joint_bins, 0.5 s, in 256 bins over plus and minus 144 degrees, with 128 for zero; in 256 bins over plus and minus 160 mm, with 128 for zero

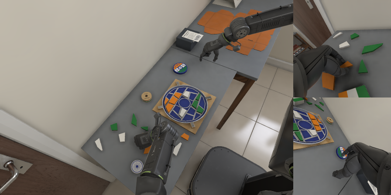R joints 107 83 -124 116 80 -37 7, 463 -329 115, 0 0 -100, 88 48 0, 37, tips 12 5 105, 13 73 105, 5 37 62, -8 34 55, -18 33 50. L joints 75 42 -110 107 27 -78 145, 533 188 13, 28 -21 -94, -61 -79 0, 10, tips 13 -23 104, 13 -56 106, 5 -37 62, -8 -34 55, -18 -33 49. Torso joints 675. Base. Camera 301 350 757, 39 -40 -83, -81 -58 -9

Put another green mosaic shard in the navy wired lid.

128 128 128 128 128 128 128 117 128 128 128 128 128 128 128 128 128 128 128 128 128 128 128 137 126 126 124 139 129 120 81 128 136 128 127 120 127 128 128 128 128 128 128 128 128 128 128 128 128 128
